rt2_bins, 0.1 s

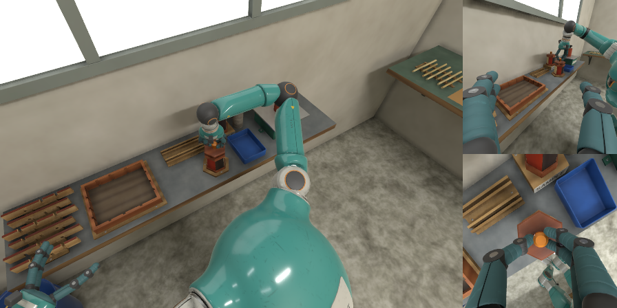R 450 -256 153, 16 -24 -96, -76 -65 3, 14, tips 0 -17 145, 12 14 146, -12 15 147. L 420 333 250, 34 -94 -7, -94 -34 -4, 126, tips 0 75 145, 12 -74 147, -12 -74 147. Base. Camera -31 224 937, 39 -48 -78, -78 -63 0

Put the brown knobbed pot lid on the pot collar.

0 128 128 126 128 128 128 254 128 128 128 128 128 128 128 128 128 128 128 128 128 128 128 0 128 128 128 128 128 128 128 128 128 128 128 128
